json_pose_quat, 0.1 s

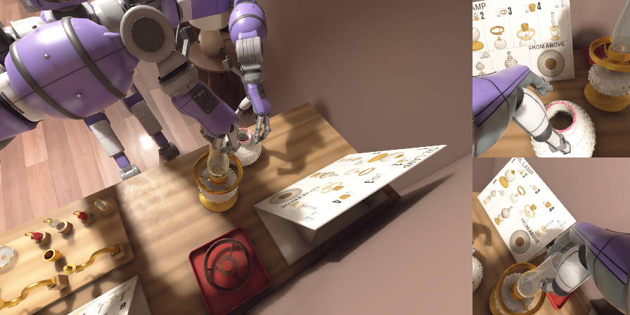R 565 85 291, 2 1 -100, 95 31 2, 29, tips 15 23 124, 24 67 125, 5 68 125, -10 43 56. L 489 256 125, 2 -42 -91, -100 -7 1, 92, tips 15 6 124, 24 -101 126, 7 -100 125, -10 -40 66. Camera 778 -81 672, -36 38 -85, 65 76 7
{"right": {"position": [0.565, 0.085, 0.291], "rotation": [0.002, 0.587, 0.809, 0.010], "gripper": 0.029, "thumb": [0.015, 0.023, 0.124], "index": [0.024, 0.067, 0.125], "middle": [0.005, 0.068, 0.125], "ring": [-0.010, 0.043, 0.056]}, "left": {"position": [0.489, 0.256, 0.125], "rotation": [0.148, 0.716, -0.664, 0.155], "gripper": 0.092, "thumb": [0.015, 0.006, 0.124], "index": [0.024, -0.101, 0.126], "middle": [0.007, -0.100, 0.125], "ring": [-0.010, -0.040, 0.066]}}

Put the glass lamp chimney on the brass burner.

{"right": {"position": [0.566, 0.085, 0.291], "gripper": 0.030, "thumb": [0.015, 0.022, 0.124], "index": [0.024, 0.068, 0.125], "middle": [0.005, 0.069, 0.125]}, "left": {"position": [0.490, 0.247, 0.104], "rotation": [0.147, 0.715, -0.665, 0.157], "gripper": 0.069, "thumb": [0.015, -0.007, 0.124], "index": [0.024, -0.092, 0.126], "middle": [0.007, -0.088, 0.125]}}
